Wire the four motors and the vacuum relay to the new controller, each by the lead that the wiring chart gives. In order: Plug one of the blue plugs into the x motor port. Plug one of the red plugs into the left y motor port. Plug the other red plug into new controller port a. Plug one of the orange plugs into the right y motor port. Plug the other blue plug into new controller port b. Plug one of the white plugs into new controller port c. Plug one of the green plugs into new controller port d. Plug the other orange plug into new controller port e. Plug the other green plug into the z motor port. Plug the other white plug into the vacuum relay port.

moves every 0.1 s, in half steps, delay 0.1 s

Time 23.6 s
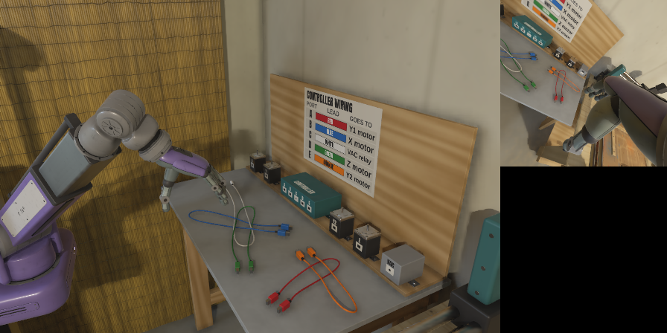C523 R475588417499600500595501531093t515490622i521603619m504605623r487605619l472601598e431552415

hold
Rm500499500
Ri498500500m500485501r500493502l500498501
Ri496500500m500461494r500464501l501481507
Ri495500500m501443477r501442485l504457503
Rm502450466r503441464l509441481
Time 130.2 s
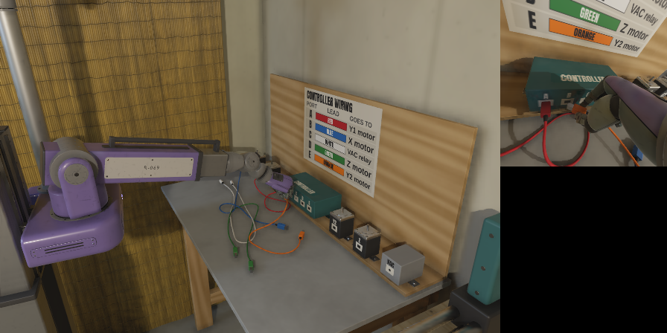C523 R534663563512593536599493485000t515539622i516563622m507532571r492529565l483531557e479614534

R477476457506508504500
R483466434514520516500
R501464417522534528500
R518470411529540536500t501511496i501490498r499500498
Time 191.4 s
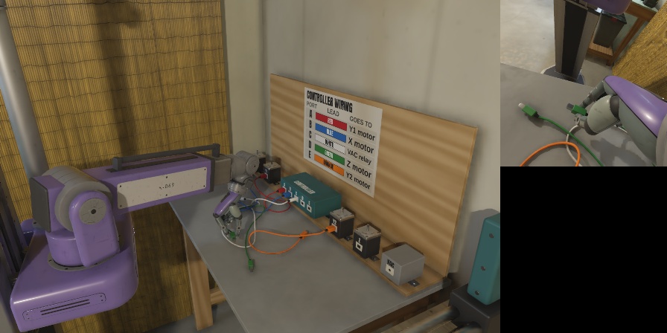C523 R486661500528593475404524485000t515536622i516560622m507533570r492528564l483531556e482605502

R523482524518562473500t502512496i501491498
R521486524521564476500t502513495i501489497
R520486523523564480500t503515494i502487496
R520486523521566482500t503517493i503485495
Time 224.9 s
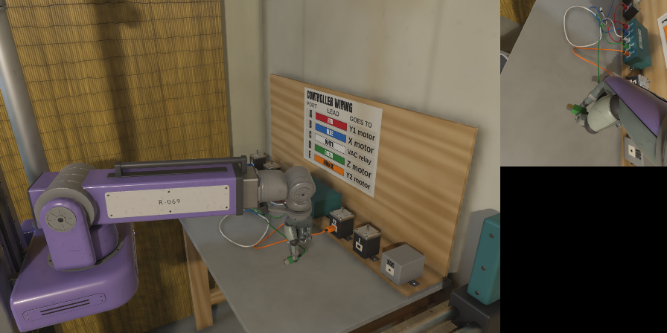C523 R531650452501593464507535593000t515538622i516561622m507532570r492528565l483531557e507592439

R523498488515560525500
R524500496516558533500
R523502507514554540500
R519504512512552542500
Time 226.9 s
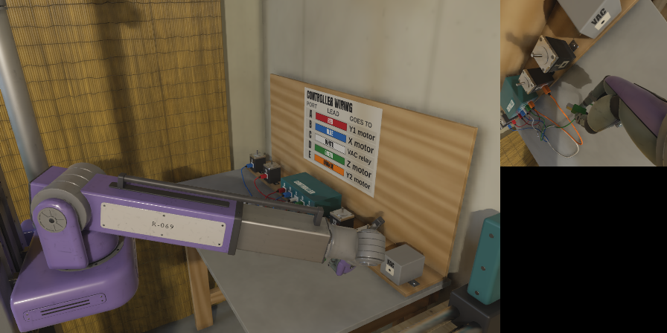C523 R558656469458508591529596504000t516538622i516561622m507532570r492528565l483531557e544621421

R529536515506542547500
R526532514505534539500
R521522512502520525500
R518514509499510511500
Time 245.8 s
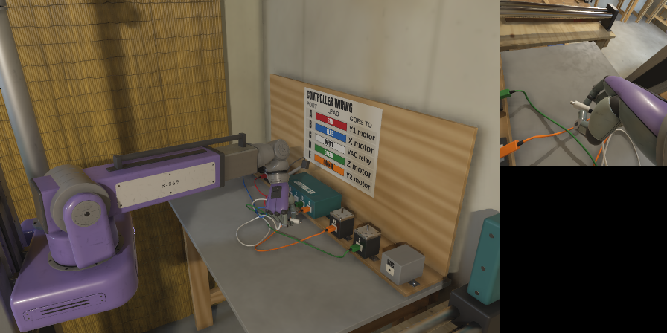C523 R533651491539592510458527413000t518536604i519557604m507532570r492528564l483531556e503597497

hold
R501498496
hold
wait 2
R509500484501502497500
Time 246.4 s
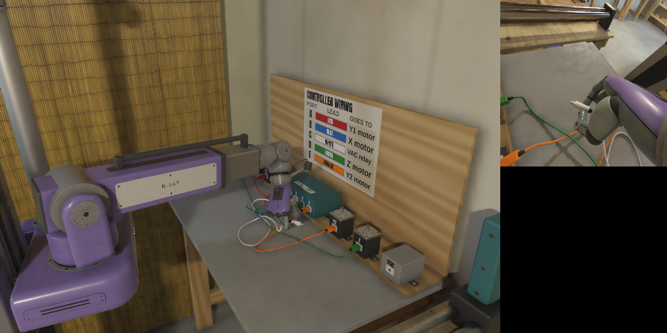C523 R534651490539592509457526414000t518536604i519557604m507532570r492528564l483531556e504597497

R520500466501504497500
R529500450502506499500
R534500440502508499500
R535500435502510499500
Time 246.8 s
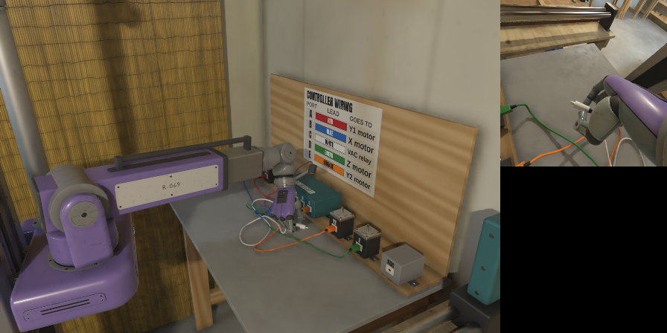C523 R538652484540591508455527415000t518536604i519557604m507532570r492528564l483531556e507597492

R534500433504510499500
R534502433503508497500
R534504433501508497500
R535504435501508497500
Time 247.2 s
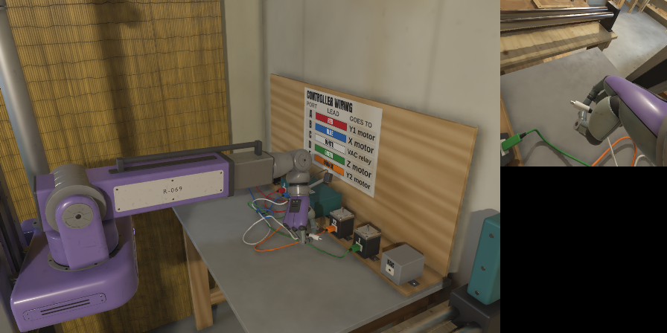C523 R545652471541591508450530419000t518536604i519557604m507532570r492528564l483531556e515597480

R535502435501508497500
R534500433501508497500
R536500433501506497500
R533502438503496497500
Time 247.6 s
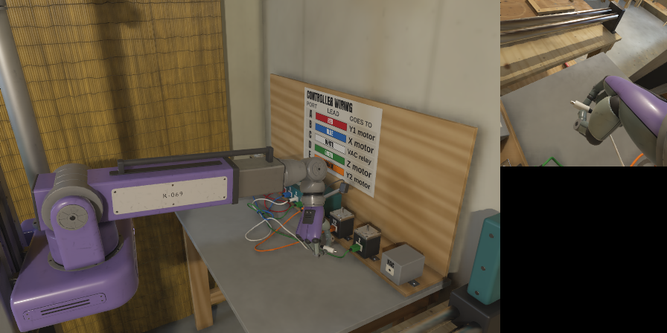C523 R553653457542590507445532423000t518536604i519557604m507532570r492528564l483531556e522598468

R530506441504490494500
R526506447504488494500
R525504451504488494500
R527500455504488494500
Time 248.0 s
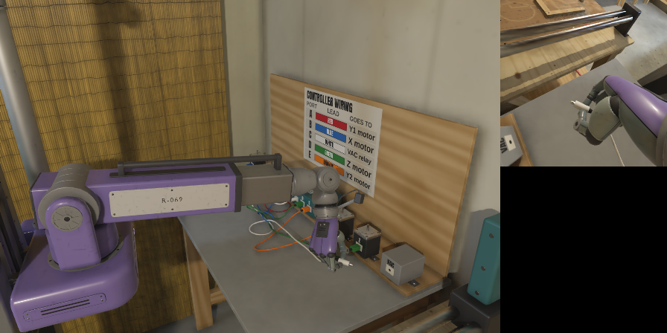C523 R560654445544589512450535421000t519536604i519557604m507532570r492528564l483531556e526598457

R527500457502488495500
R527500457503490497500
R528502459505488496500
R532508470505476496500
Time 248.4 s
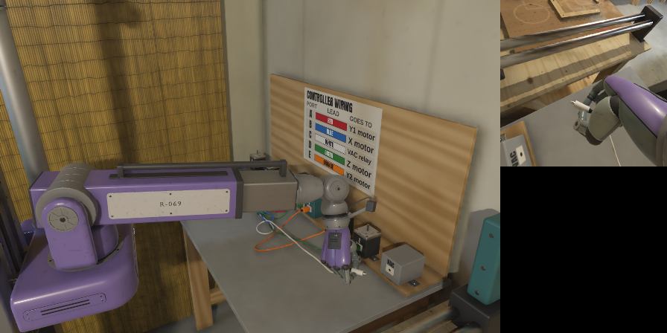C523 R567655436545587518458539418000t519536604i519557604m507532570r492528564l483531556e529599447

R535516484505464496500
R530520507507454495500
R522522526508446497500
R517520537508442497500
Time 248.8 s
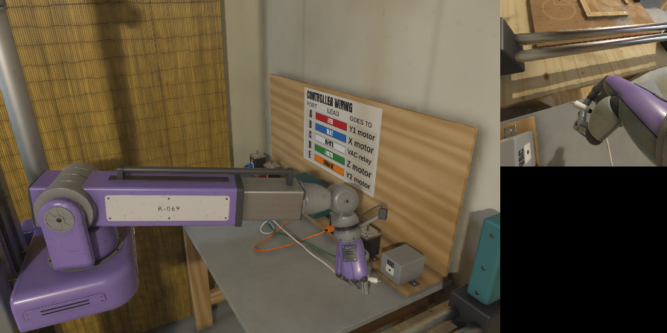C523 R574658433541585533480544412000t519536604i519557604m507532570r492528564l483531556e531601440

R515520537508442497500
R515520537506446500500
R517520537506452500500
R518520534506462500500
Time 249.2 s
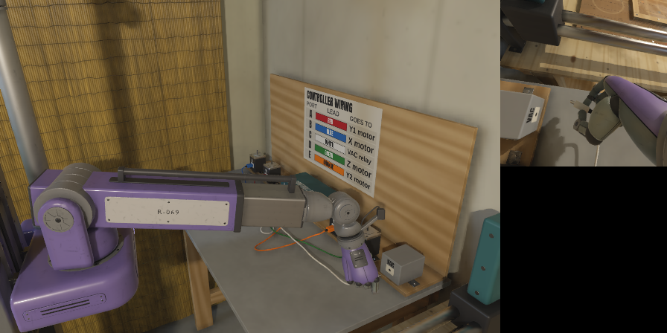C523 R577663441524583550516548414000t519536604i519557604m507532570r492528564l483531556e532605438

R516518528504472501500t500512493
R511514519503482501500
R506508511502490499500
R504502505
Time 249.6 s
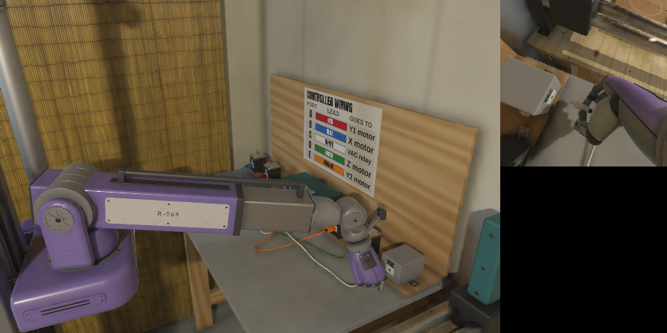C523 R580667448511582557534550421000t518536604i519557604m507532570r492528564l483531556e537609438

hold
hold
R497498499
hold
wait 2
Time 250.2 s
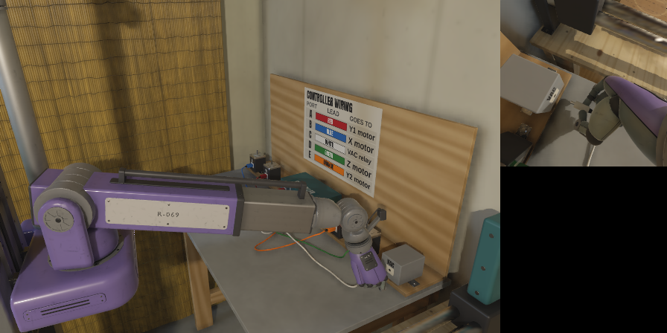C523 R581668448511581557536551421000t518536604i519557604m507532570r492528564l483531556e537609439

hold
hold
R497498499
hold
R498498501
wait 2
R500500500
R510504505
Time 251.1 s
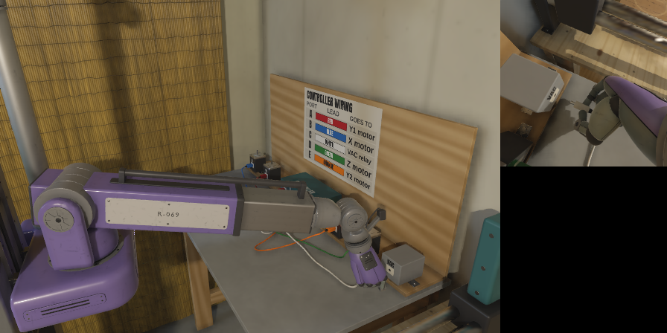C523 R581668449511581557536551421000t518536604i519557604m507532570r492528564l483531556e537609439

R520508510500498500500
R524508513
R522508509502498499500
R520504508
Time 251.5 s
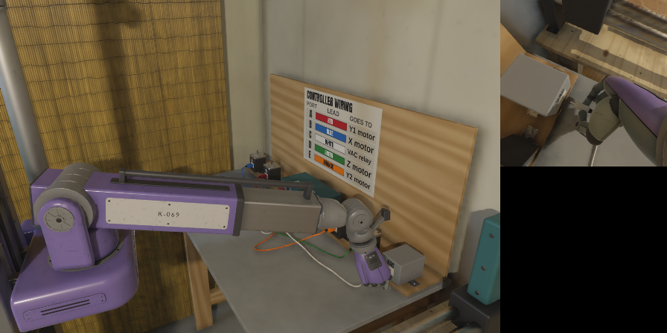C523 R585670451510581557536551422000t518536604i519557604m507532570r492528564l483531556e541611441

R516500505
R515498506
R512498504
R507498502
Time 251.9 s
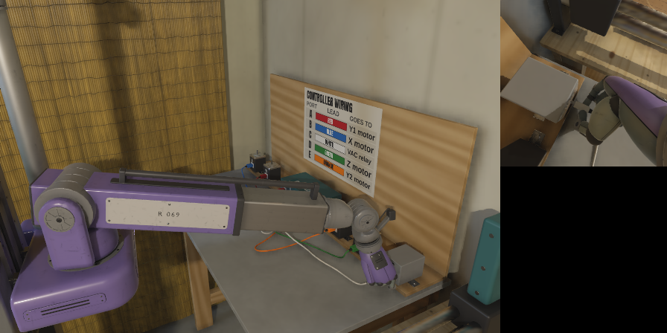C523 R588670453510581558537551422000t518536604i519557604m507532570r492528564l483531556e545612442

hold
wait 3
R503498501t502514491i503485490
R503496501t502517489i504483488
R503496503
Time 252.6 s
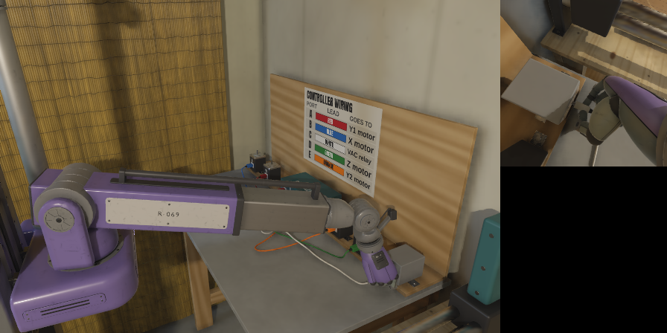C523 R589670453510581558537551422000t517536604i519557604m507532570r492528564l483531556e546612442

R504496505
R506498506t503517489
R508498506
R511498507
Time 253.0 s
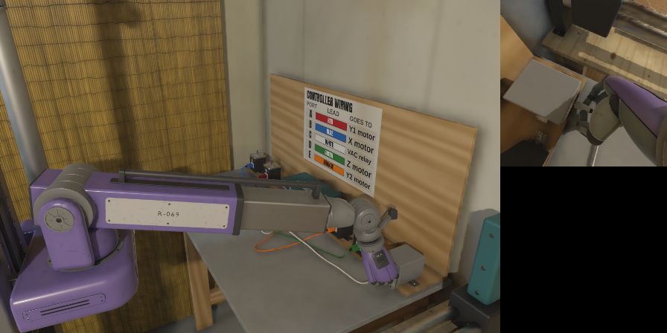C523 R589670453510581558537551422000t517537604i519557604m507532570r492528564l483531556e546611442

R511496509
R510498509
hold
R506498506
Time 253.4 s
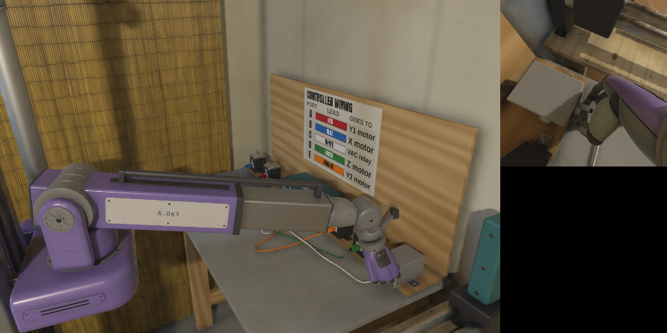C523 R591670454510581558536551422000t517537604i519557604m507532570r492528564l483531556e547612443

hold
R503498503
R498498501
R498498501
R498496501
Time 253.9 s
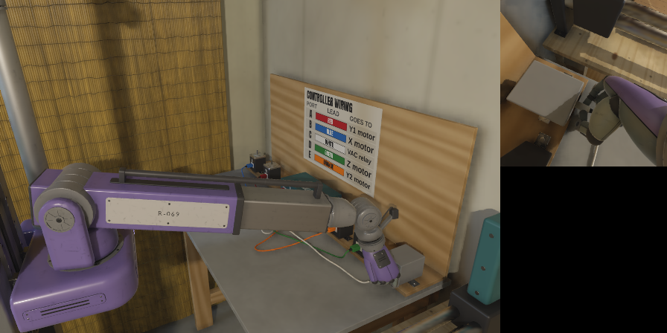C523 R590670454510581558537551422000t517537604i519557604m507532570r492528564l483531556e547612443

R498496501
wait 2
Rt501509495i502491494r500500499
Rt499500500i500500499r500500501
Rt500499500i500501500r499500500
Rr500500499
Rt500499500r500500499
Rt500498500i499500500
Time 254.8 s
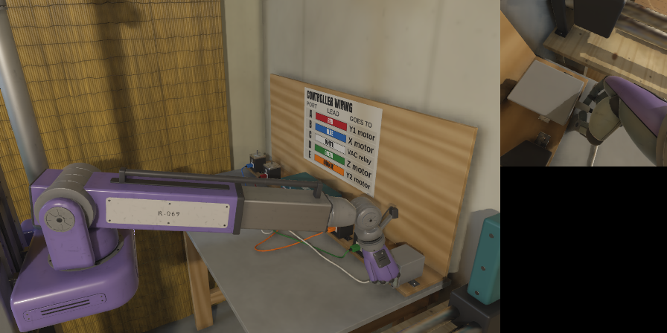C523 R590670454510581558537551422000t517535604i519560605m507532570r492528565l483531556e547611443

Rt500495501i499504501m500500501r500500501l500500501
Rt500491500i499509501m500500503r500501506l500500502
Rt500490500i499512500m500502511l500500508
Rt500495500i499507500m500501507r499502509l500501510
Rt500499499i500502500m500503509r499502507l500501509
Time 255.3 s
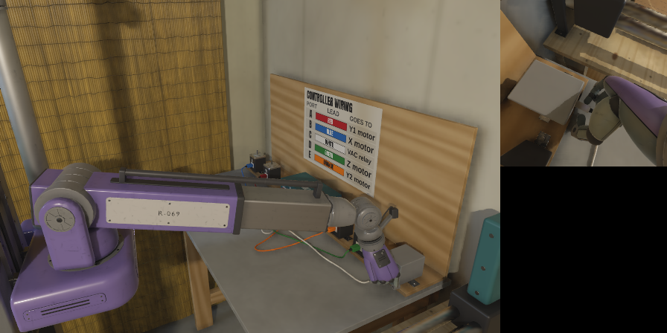C523 R590670454510581558537551422010t517526605i518569605m507533574r492529569l483531560e547611443

Ri500499500m499503508l499501506
Rm499502507r500501503
Rm500501504l500501502
Rl500501502
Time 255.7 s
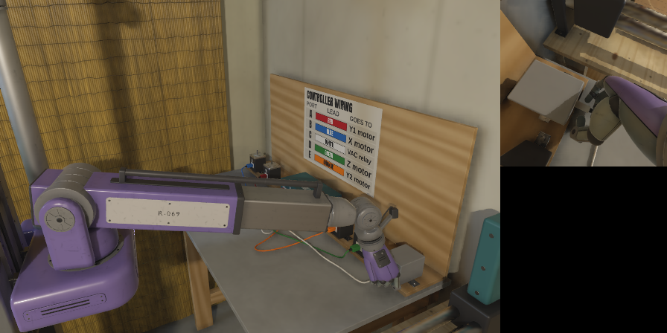C523 R590670454510581558537551422014t518525604i517571605m506536585r491531578l482532569e547611443

R500500500m500501502
R500494500l500500501
R499486496m500501502
R497474492
R495464487
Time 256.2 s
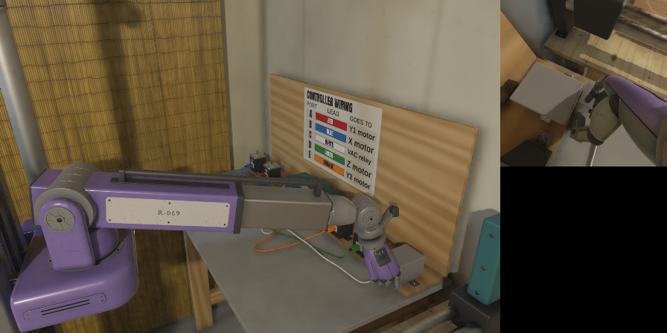C523 R590668453510581558537551422014t518525604i517571605m506537587r491531578l482532570e547610443

R492450484m500500499
R488438479
R471432472
R441434465
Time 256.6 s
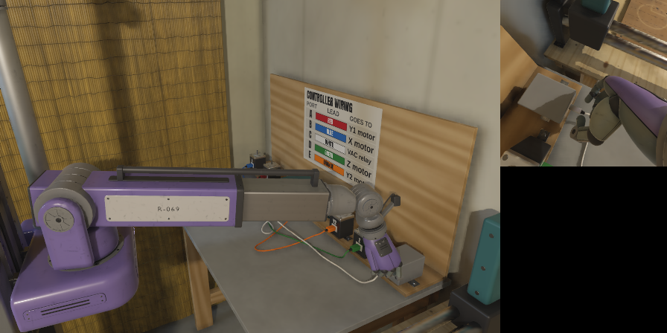C523 R588657450510581558537551422014t518525604i517571605m507537586r491531578l482532570e545602440

R419438460
R409438457
R411440457500500500500
R422448464
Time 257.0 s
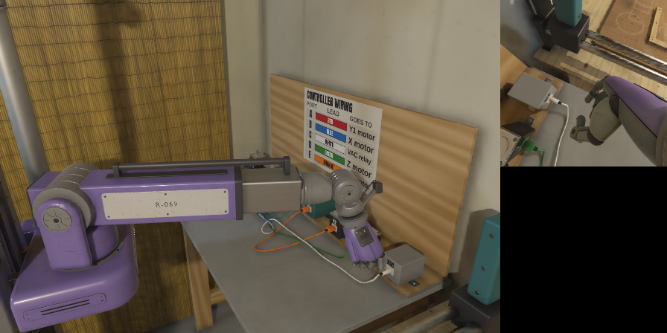C523 R572644441511581558537551422014t518525604i517571605m507537586r491531578l482532570e530590433

R440462472
R460476482
R480488490
hold
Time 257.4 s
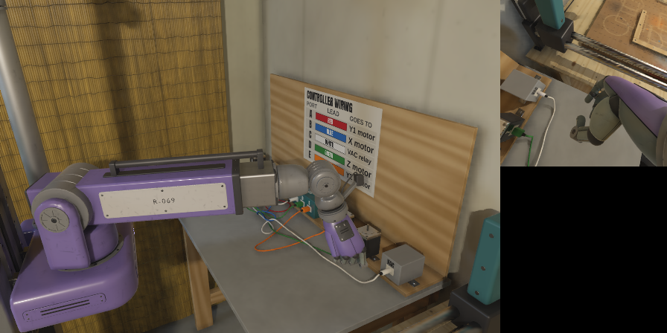C523 R561636436511581558537551422014t518525604i517571605m507537586r491531578l482532570e517584428

hold
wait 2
R497498499
hold
hold
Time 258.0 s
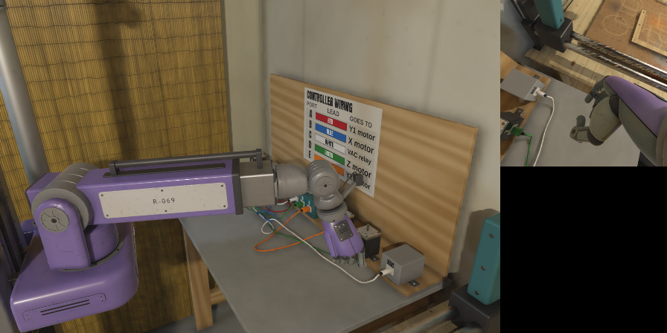C523 R560636436510581558537551422014t518525604i517571605m507537586r491531578l482532570e516583427

hold
hold
hold
hold
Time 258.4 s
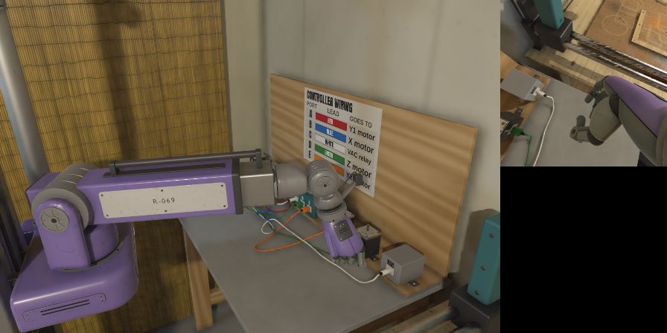C523 R560636436510581558537551422014t518525604i517571605m507537586r491531578l482532570e516583427

hold
hold
hold
hold
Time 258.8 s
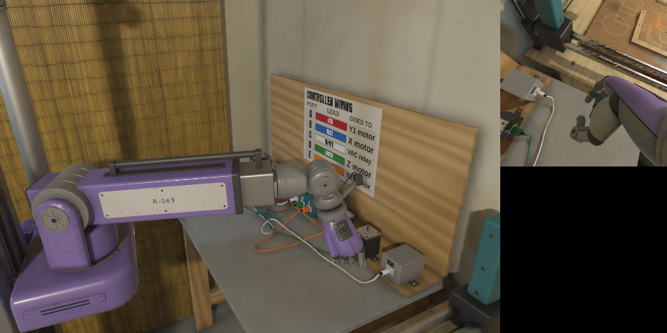C523 R560636436510581558537551422014t518525604i517571605m507537586r491531578l482532570e516583427

done
